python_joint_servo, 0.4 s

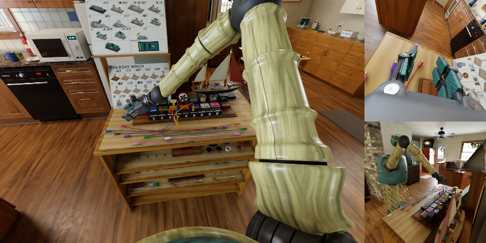R joints 132 25 18 104 79 -20 24, 850 -109 132, 49 68 -55, 87 -44 22, 49. Torso joints 621. Base. Head -29 39. Camera 124 -43 620, 67 -38 -64, -49 -87 0
arm.servo_j([2.310, 0.442, 0.318, 1.824, 1.371, -0.358, 0.416])
arm.gripper.move(0.049)
torso.move(0.621)
base.move(0.000, 0.000, 0.000)
head.move(-0.514, 0.689)

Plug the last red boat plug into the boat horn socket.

arm.servo_j([2.209, 0.426, 0.427, 1.787, 1.544, -0.261, 0.269])
